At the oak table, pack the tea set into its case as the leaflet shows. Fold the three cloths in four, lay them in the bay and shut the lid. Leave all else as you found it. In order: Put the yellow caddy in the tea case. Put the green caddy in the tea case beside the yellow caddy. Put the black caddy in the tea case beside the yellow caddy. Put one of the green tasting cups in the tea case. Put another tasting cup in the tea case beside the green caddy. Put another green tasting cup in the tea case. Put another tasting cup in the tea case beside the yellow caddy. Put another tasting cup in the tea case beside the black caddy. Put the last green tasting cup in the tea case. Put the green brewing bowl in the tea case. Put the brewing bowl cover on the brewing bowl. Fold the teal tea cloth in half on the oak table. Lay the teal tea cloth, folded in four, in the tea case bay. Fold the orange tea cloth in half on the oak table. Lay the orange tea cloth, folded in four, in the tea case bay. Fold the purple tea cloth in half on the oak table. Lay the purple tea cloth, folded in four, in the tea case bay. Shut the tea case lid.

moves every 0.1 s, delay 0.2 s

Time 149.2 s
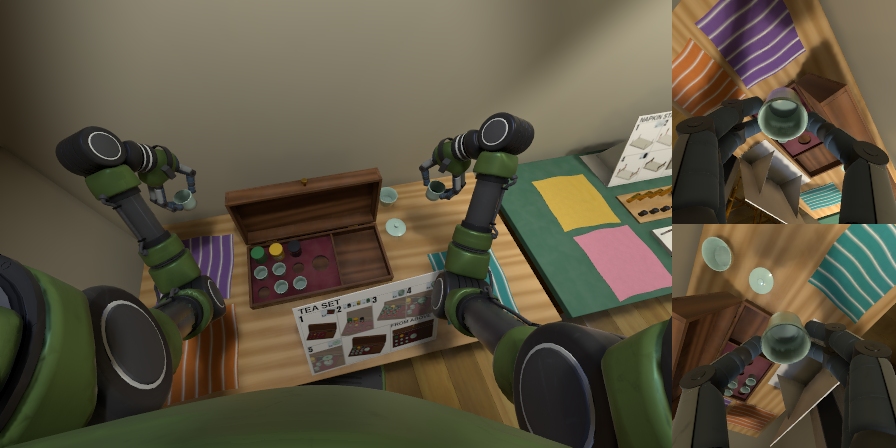C560 R574647363500600500576500435038t500472645i512528647m488527646e573644286 L404643351500600500548500588039t500528645i512472647m488473646e430645282 E503560

Lt500495499i500505499m500505499
hold
hold
hold
hold
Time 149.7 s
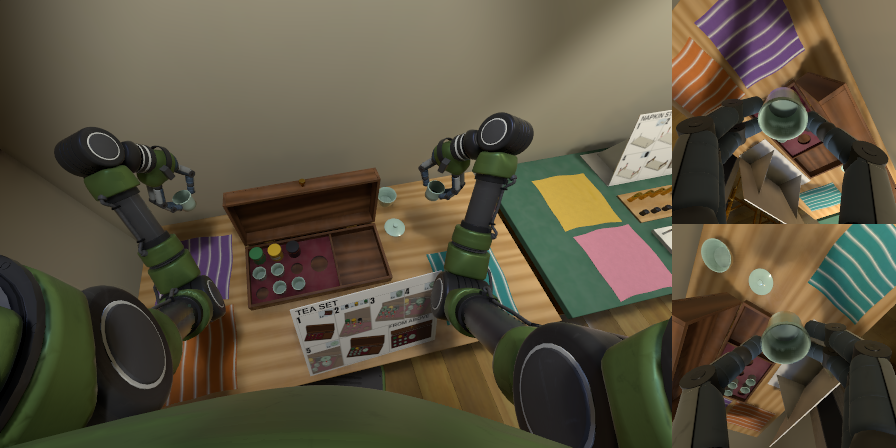C560 R573647363500600499576500435038t500472645i512528647m488527646e570644285 L403643351500600500548500588039t500528646i512472647m488473646e428645281 E503560

hold
hold
hold
hold
L507505496
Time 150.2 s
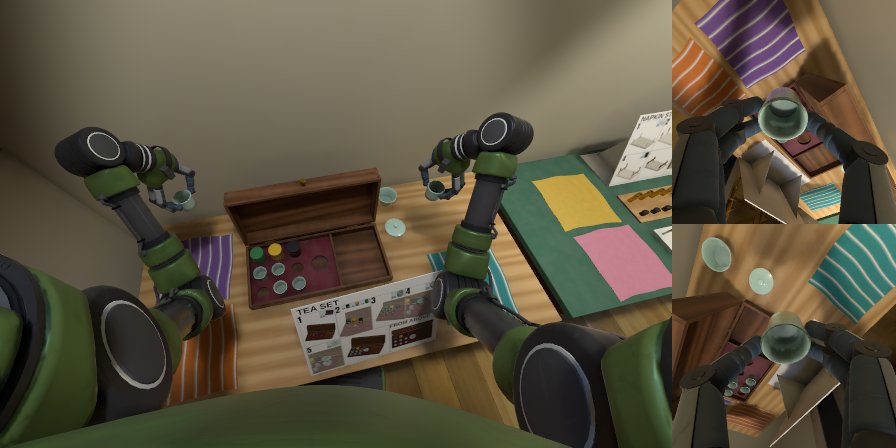C560 R573647363500600499576500435038t500472645i512528647m488527646e570644285 L403643351500600500548500588039t500528646i512472647m488473646e428645281 E503560

L516512493500501500500
L529522489
L538528486500502500500
L544532485500502500500
L545533484500503500500
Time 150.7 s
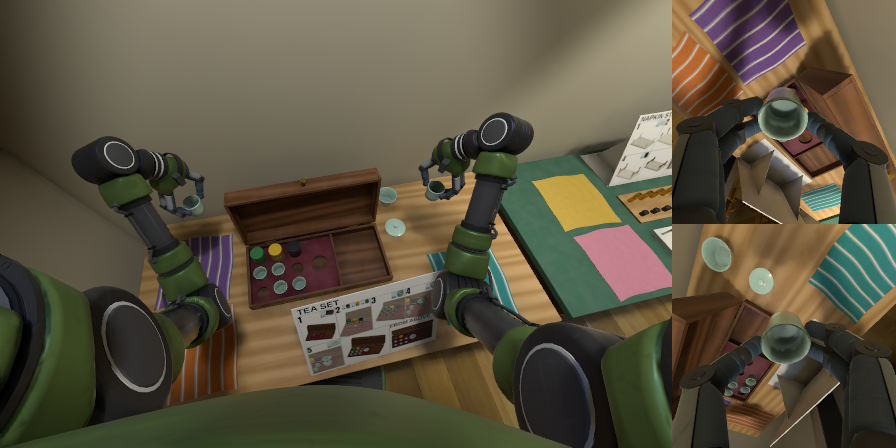C560 R573647363500600499576500435038t500472645i512528647m488527646e571644285 L409648349500600500549500587039t500528646i512472647m488473646e432648277 E503560

L545533484
L544534484500502500500
L544534484500502500500
L544534485500502500500
L543535486501502499500
